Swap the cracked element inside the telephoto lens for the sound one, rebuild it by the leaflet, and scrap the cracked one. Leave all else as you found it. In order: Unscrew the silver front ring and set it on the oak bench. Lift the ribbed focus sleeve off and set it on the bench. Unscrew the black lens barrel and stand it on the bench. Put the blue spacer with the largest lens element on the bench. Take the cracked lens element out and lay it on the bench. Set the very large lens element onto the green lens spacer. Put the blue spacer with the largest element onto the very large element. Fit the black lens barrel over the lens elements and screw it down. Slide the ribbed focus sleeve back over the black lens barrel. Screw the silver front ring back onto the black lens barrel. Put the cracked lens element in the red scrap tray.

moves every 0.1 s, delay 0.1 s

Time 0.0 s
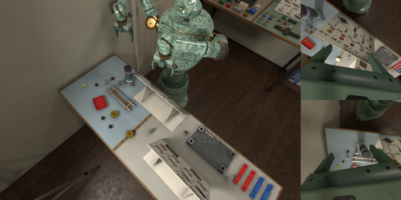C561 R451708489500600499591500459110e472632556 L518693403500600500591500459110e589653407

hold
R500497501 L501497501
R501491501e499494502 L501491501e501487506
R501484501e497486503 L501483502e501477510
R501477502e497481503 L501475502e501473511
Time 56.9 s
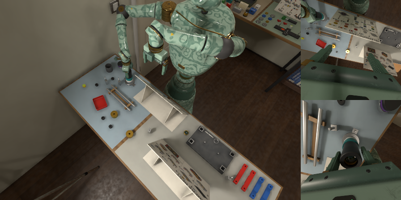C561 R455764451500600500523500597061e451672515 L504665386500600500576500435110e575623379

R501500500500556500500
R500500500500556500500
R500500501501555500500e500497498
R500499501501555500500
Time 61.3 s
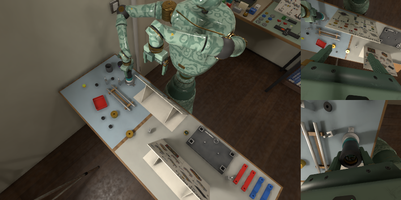C561 R456764451499600500537500593052e452673515 L504665386500600500576500435110e575623379

R498500501499446499500
R498500501499446499500e500499501
R498500501499445500500
R498500500499445500500
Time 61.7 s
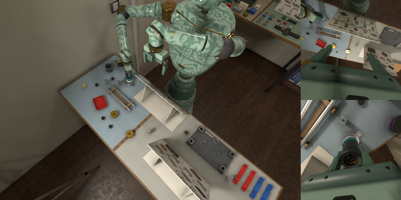C561 R456763451500600500458500591052e452673516 L504665386500600500576500435110e575623379

R498500500499445499500
R498499500499445499500
R499499500499445499500
R499499500499450499500e500499501
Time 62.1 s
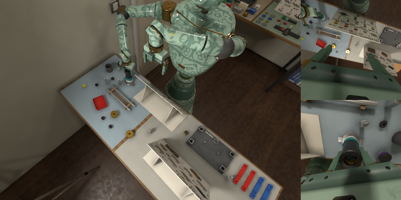C561 R456763452499600501405499531052e452674516 L504665386500600500576500435110e575623379

R499499500499460499500
R499499499499474499500
R500500500499489498500
hold
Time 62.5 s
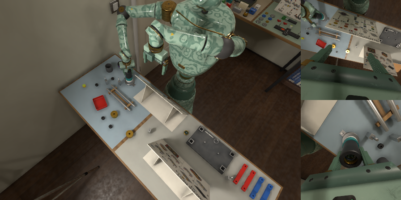C561 R455763452499600501404499472052e452674516 L504665386500600500576500435110e575623379

hold
R500500500500500499510
hold
hold
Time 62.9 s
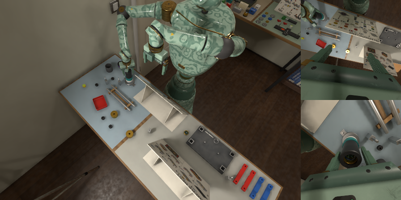C561 R455764452499600500405499470062e452674516 L504665386500600500576500435110e575623379

hold
R500499500500503499500
R500499500500513500500
R501499500500526500500
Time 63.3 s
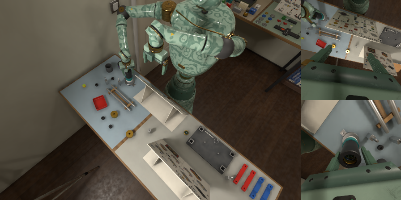C561 R455764452500600500404500474062e452674516 L504665386500600500576500435110e575623379

R501499500500539500500
R500499500500549500500
R500500500501554500500e499497498
R501500500501555500500
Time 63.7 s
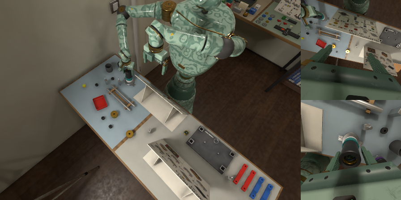C561 R455763452500600500406500535062e452674517 L504665386500600500576500435110e575623379

R501500500501555500500
R500499500501555500500
R500499501501555500500
R500499501501555501500e499495498
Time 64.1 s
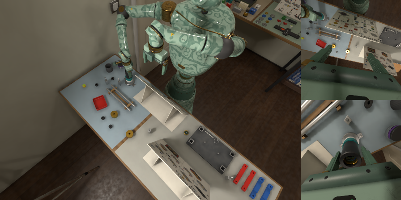C561 R455763451500600500462500592062e452674516 L504665386500600500576500435110e575623379

R501500500501555501500
R501500499500555500500
R501500500500555500500
R500499501501555500500
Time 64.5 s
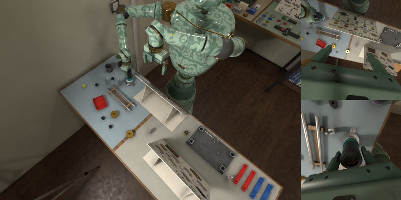C561 R455763451500600500542501591062e451673515 L504665386500600500576500435110e575623379

R500499501501555500500
R500500500501555500500e500497497
R501500500501555500500
R501499500500554500500
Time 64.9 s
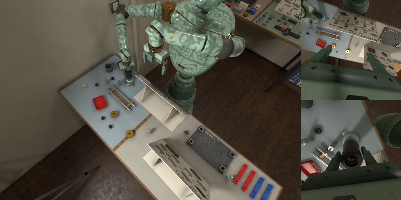C561 R455763451500600500595500531062e451672515 L504665386500600500576500435110e575623379

R501500501500554500500
R500500500501555500500e499496497
R501500500501555499500
R501499500500555500500
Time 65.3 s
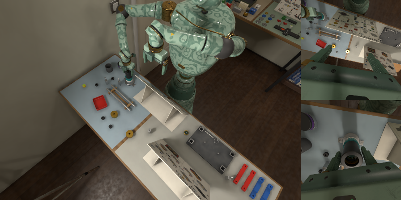C561 R455764451500600500588500452062e451671514 L504665386500600500576500435110e575623379

R500499501501555500500
R500499500501555500500
R500500500501555500500e499495497
R500500500501555500500
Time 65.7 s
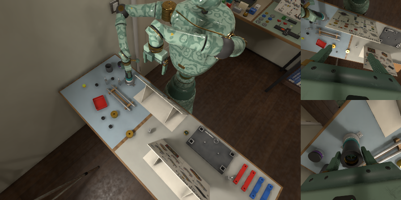C561 R455763452500600500524500403062e451671514 L504665386500600500576500435110e575623379

R501499500500555500500
R501499500500553500500
R500499501501544500500
R500500500501533500500
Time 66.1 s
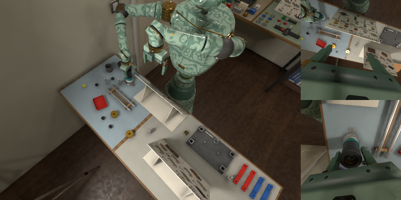C561 R455763452500600500448500415062e451669513 L504665386500600500576500435110e575623379

R501500500500519500500
hold
hold
R500499500500499500460
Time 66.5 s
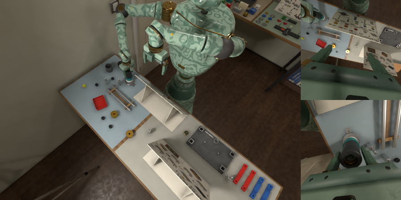C561 R455763452500600500429500429062e451669513 L504665386500600500576500435110e575623379

R500499500500500500460
R500500500500500500460
R500500500500500500490
R500500500501498500490
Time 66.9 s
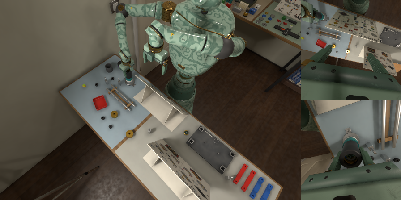C561 R455763452500600499429500429052e451669514 L504665386500600500576500435110e575623379

R500500500500487500490
R500500500500474500500
R500500500500461500500e500499498
R501500500500451500500
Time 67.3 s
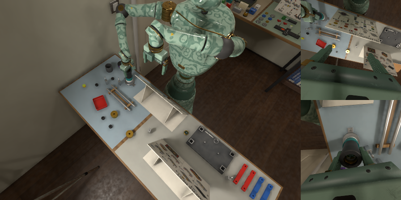C561 R455763451500600500451500413052e451669514 L504665386500600500576500435110e575623379

R501500500500446500500
R501499501499445500500
R501500501499445500500
R501500501499445500500
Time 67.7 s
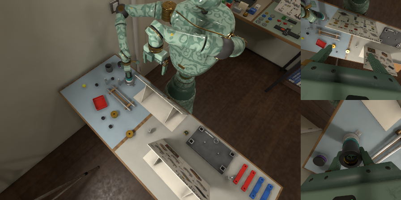C561 R455763451500600500528500404052e451670514 L504665386500600500576500435110e575623379

R501499501499445499500e500499501
R500499501499445499500
R500499501499445499500
R500499502498445499500
